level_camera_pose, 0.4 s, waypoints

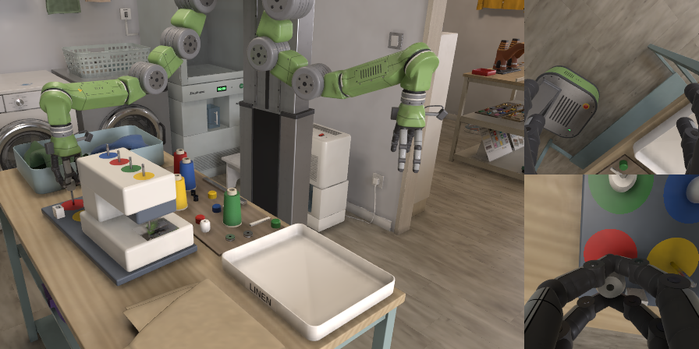R -565 553 1222, 0 100 0, 79 0 -61, 0, tips 20 -1 146, 18 5 146, -18 1 145, -18 -6 146. L 389 424 1129, 0 100 0, -14 0 -99, 126, tips 18 74 147, 18 -74 147, -18 -74 147, -18 74 147. Base. Camera 1422, 1 39 92, 100 -1 0
R359638556500600500579500439000t500500500i500500500m500500500r500500500 L597606532500600500486500401126t500500500i500500500m500500500r500500500 B500500500

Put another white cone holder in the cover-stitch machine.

R359649556500600500579500439000t499511494i500480489m500483491r500519490
